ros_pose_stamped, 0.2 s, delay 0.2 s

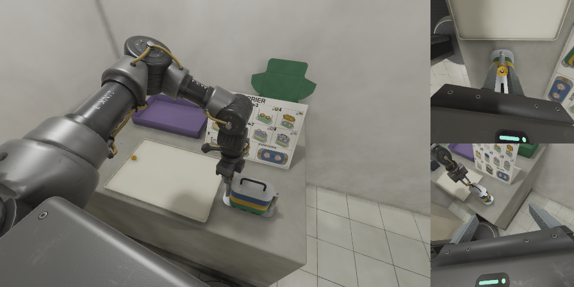R 433 -313 426, 45 55 -71, 77 -63 0, 110. L 477 146 139, 0 0 -100, 99 -11 0, 22. Base. Camera 122 34 709, 62 29 -73, 43 -90 0
right_pose: {position: {x: 0.4327, y: -0.3131, z: 0.4262}, orientation: {x: -0.835, y: -0.395, z: -0.346, w: 0.165}}
right_gripper: {position: 0.1100}
left_pose: {position: {x: 0.4770, y: 0.1462, z: 0.1392}, orientation: {x: 0.745, y: 0.667, z: 0.000, w: 0.002}}
left_gripper: {position: 0.0223}
base: {forward: 0.0000, left: 0.0000, turn_left: 0.000}

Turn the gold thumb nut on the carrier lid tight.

right_pose: {position: {x: 0.4330, y: -0.3131, z: 0.4262}, orientation: {x: -0.835, y: -0.395, z: -0.346, w: 0.165}}
left_pose: {position: {x: 0.4772, y: 0.1461, z: 0.1392}, orientation: {x: 0.959, y: 0.282, z: -0.002, w: 0.002}}
left_gripper: {position: 0.0157}
